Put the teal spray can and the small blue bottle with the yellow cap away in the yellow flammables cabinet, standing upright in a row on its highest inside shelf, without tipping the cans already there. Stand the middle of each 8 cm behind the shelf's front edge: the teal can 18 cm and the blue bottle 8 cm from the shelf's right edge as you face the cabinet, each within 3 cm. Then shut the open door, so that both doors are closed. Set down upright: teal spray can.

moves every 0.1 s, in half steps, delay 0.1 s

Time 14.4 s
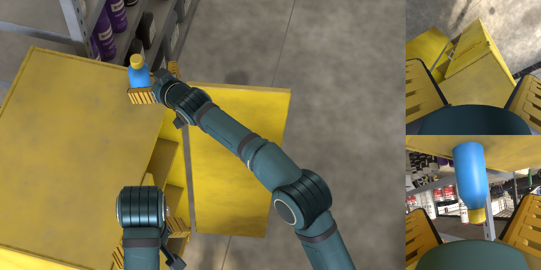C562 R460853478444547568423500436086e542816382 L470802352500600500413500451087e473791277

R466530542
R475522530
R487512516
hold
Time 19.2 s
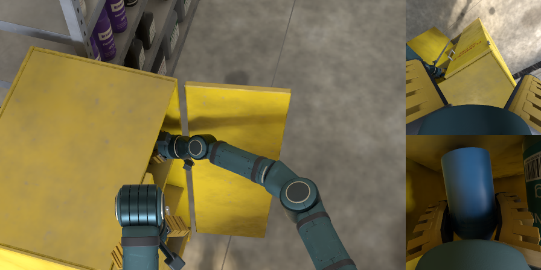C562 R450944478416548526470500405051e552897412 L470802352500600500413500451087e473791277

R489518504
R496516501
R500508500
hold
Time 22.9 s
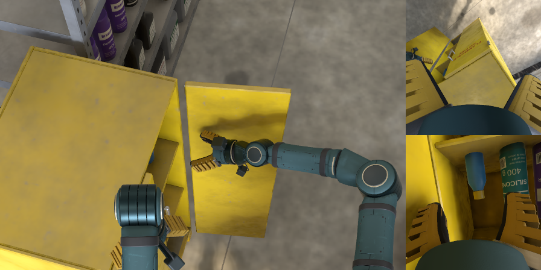C562 R493930467415545527470500405066e603877414 L470802352500600500413500451087e473791277

R595460491500498506500
R597458492503498508489
R602458493503498508500
R599458491501498508489
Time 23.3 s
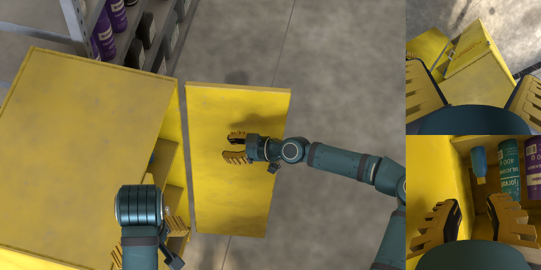C562 R515921465413541527471500404030e624877406 L469802352500600500413500451087e473791277

R599458491501498508500
R597458492502498506489
R602456494502498506500
R599456502501496508488
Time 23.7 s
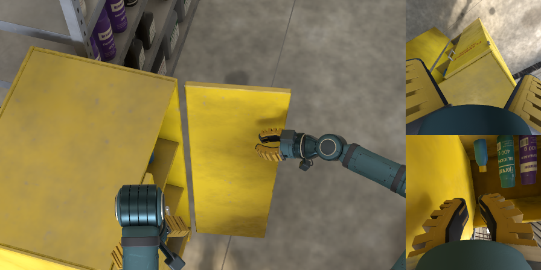C562 R536912463411536527471500404012e641879393 L470802352500600500413500451087e473791277

R593458521501496508500
R583464546501496508500
R565470572501492508500
R548474591502490506500
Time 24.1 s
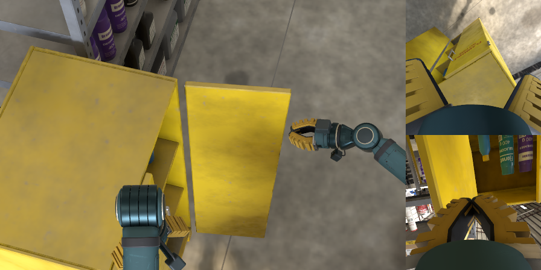C562 R557902467408531525474500404000e649883385 L470802352500600500413500451087e473791277

R533480601501490504500
R519484599499490504500
R499486590501492504500
R483488576501494502500
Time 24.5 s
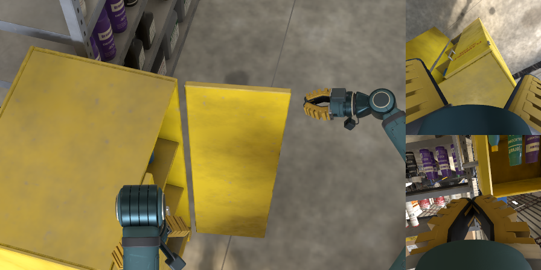C562 R565898488405527518482500402000e635886398 L470802352500600500413500451087e473791277

R456490554501496502500
R420494531
R405498514
R412500505e466508512
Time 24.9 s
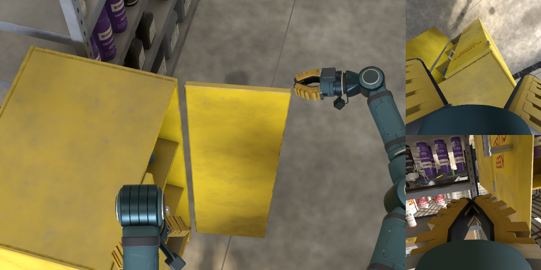C562 R556896500404526514485500401000e616885409 L470802352500600500413500451087e473791277

R442500500
R474500499
hold
hold
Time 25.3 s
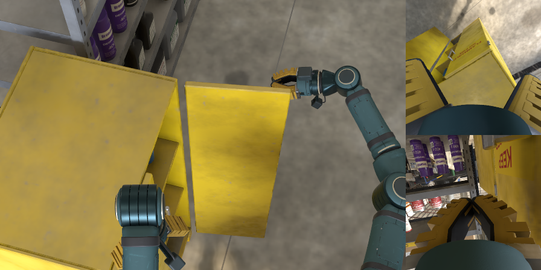C562 R543896500405526515485500401000e611886411 L470802352500600500413500451087e473791277

R501500496
R495502476
R493500451
R491500429
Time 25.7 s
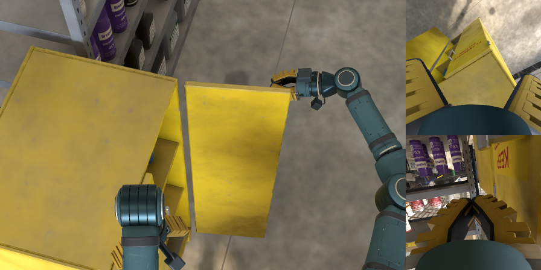C562 R543896498405526515485500401000e615886410 L470802353500600500413500451087e473791277

R487500413
R482500404
R478498404
R472500406
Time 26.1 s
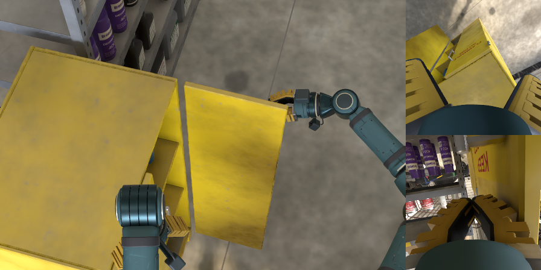C562 R540896480405526515484500401000e631886401 L470802352500600500413500451087e473791277

R464500407
R452500411
R446500416
R437500421
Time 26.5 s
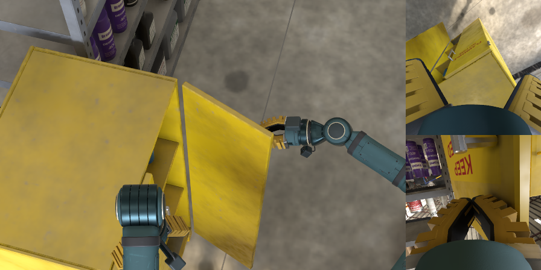C562 R532896460405526515484500401000e639882394 L470802352500600500413500451087e473791277

R433500429
R430500438
R427500446
R428500456
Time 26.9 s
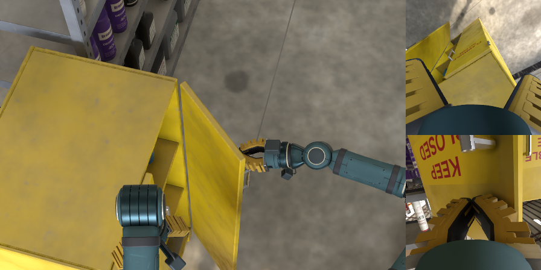C562 R517896444405526515485500401000e637874396 L470802352500600500413500451087e473791277

R431500462
R437500472
R440500477
R443498483
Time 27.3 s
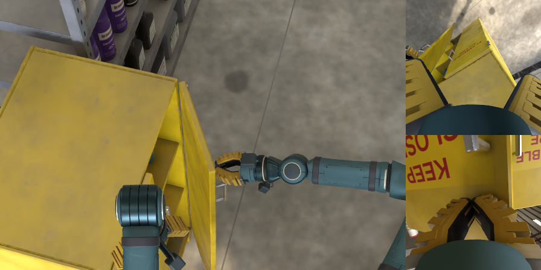C562 R502896436405526515485500401000e627865403 L470802352500600500413500451087e473791277

R446498488
R452498490
R457500494
R461500497
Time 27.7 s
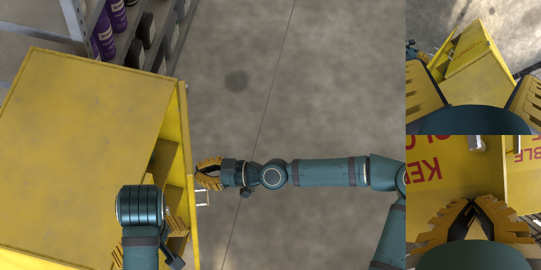C562 R490896433404526515485500401000e616860408 L470802352500600500413500451087e473791277

R461500497
R465500498
R472500500
R477500500
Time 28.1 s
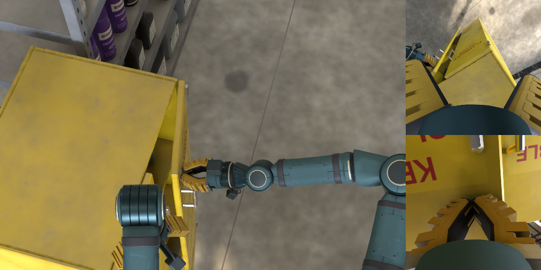C562 R481896432404526515485500401000e607857411 L470802352500600500413500451087e473791277

R477500500
R475500503
R475500503
R477500502
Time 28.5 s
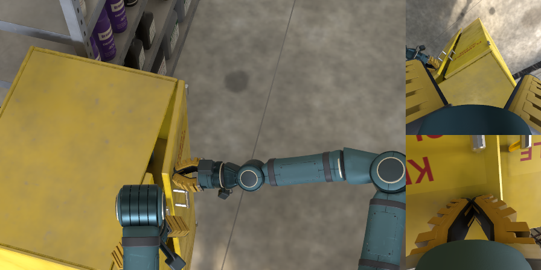C562 R476896432405526515485500401000e602857412 L470802352500600500413500451087e473791277

R479500501
R487500500
hold
hold
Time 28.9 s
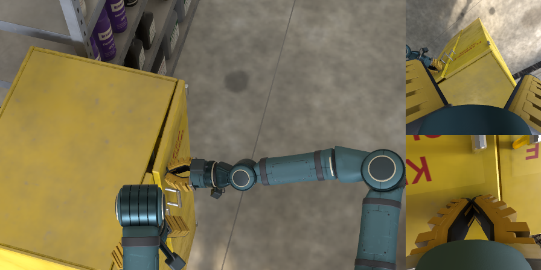C562 R472896433405526515485500401000e598856413 L470802352500600500413500451087e473791277

hold
hold
R531496491500500500531
R564492483500500500540
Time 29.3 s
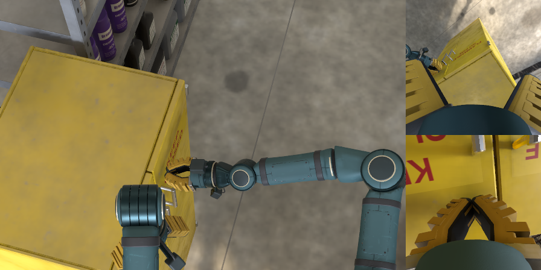C562 R472896432405526515485500401000e598856413 L470802352500600500413500451087e473791277

R587490477500500500540
R590488473500500500540
R588486474500498500540
R583486476500498500540
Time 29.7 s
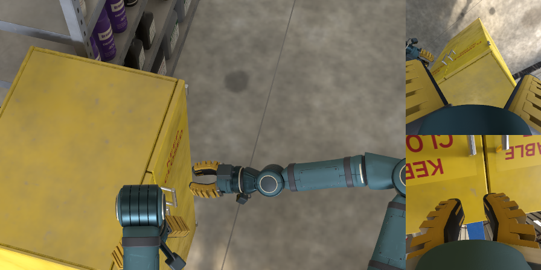C562 R491893427405526515484500401041e614854407 L470802352500600500413500451087e473791277

R570488483500500500540
R557490486500500500524
R531494491
hold
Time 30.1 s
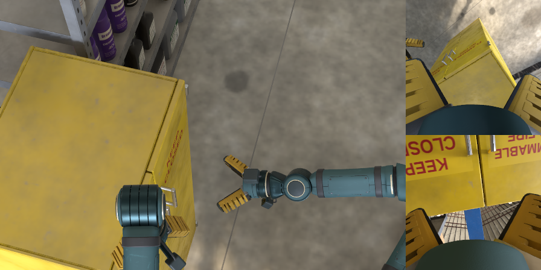C562 R505891423405527515484500401087e630854398 L470802352500600500413500451087e473791277

hold
hold
hold
hold
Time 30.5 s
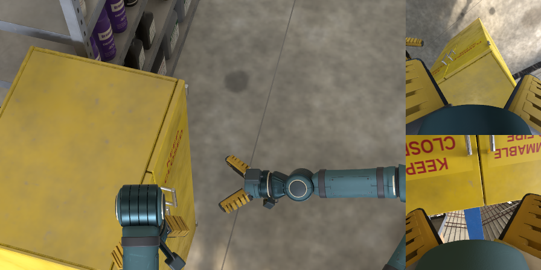C562 R506891423405526515485500401087e631855397 L470802352500600500413500451087e473791277

hold
hold
hold
hold
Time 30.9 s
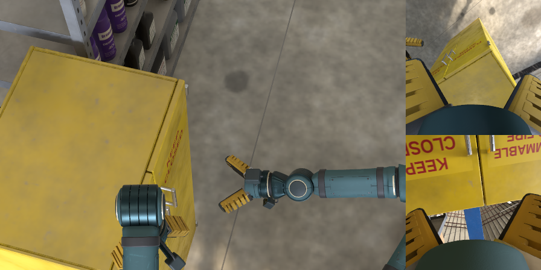C562 R506891423405526515485500401087e631855397 L470802352500600500413500451087e473791277

hold
hold
hold
hold
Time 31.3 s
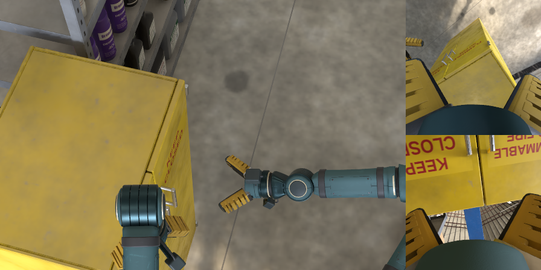C562 R506891423405526515485500401087e631855397 L470802352500600500413500451087e473791277

done
